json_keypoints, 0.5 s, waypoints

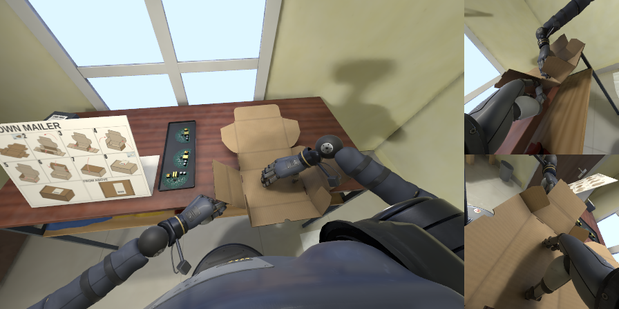R 337 -275 835, 2 3 -100, 17 99 3, 96, tips 15 -13 122, 21 106 124, 4 107 125, -12 107 122, -28 104 102. L 302 -24 826, 21 -52 -83, -35 75 -56, 0, tips 33 -78 94, 29 -108 122, 5 -40 64, -10 -37 59, -22 -38 54. Base. Head -16 54. Camera 116 -19 1408, 57 -16 -81, -28 -96 0
{"right": {"points": [334.2, -278.1, 954.5, 327.4, -332.3, 832.9, 346.7, -218.0, 836.3], "thumb": [15.4, -12.5, 121.9], "index": [21.1, 105.8, 124.1], "middle": [4.1, 106.7, 124.8], "ring": [-12.4, 106.7, 121.8], "little": [-28.1, 104.5, 102.1]}, "left": {"points": [276.7, 38.7, 925.5, 298.6, -16.3, 820.7, 305.7, -31.3, 831.9], "thumb": [33.0, -78.1, 94.3], "index": [28.6, -108.4, 121.8], "middle": [5.3, -40.2, 63.8], "ring": [-10.1, -37.5, 58.6], "little": [-22.2, -37.8, 54.5]}, "base": [0.0, 0.0, 0.000], "head": [-0.281, 0.944]}

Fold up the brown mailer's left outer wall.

{"right": {"points": [336.2, -275.9, 938.5, 326.1, -333.1, 818.6, 346.5, -218.9, 818.5], "thumb": [17.1, -8.0, 122.6], "index": [21.7, 106.4, 123.8], "middle": [0.6, 110.7, 125.7], "ring": [-12.4, 106.9, 121.8], "little": [-28.0, 104.8, 102.0]}, "left": {"points": [324.6, -17.7, 962.6, 324.8, -58.3, 849.2, 327.8, -76.3, 857.4], "index": [28.4, -112.2, 120.6], "middle": [5.3, -40.2, 63.6], "ring": [-10.1, -37.5, 58.5], "little": [-22.2, -37.1, 54.4]}, "base": [0.0, 0.1, 0.000]}
